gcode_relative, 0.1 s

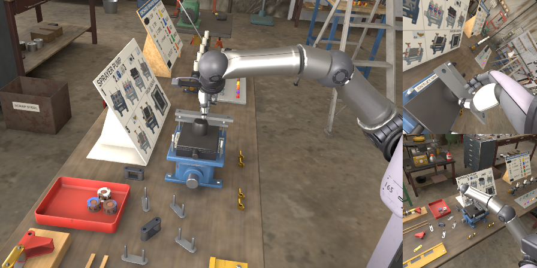R 565 -290 210, 0 0 -100, -30 -95 0, 19, tips 12 23 104, 19 55 105, 5 55 105, -8 37 47. Base. Camera 806 553 677, -23 -82 -52, -97 22 8

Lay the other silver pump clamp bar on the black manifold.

G91 G1 X3.9 Y6.9 Z-6.1 A0.0 B0.0 C0.0 S4.0
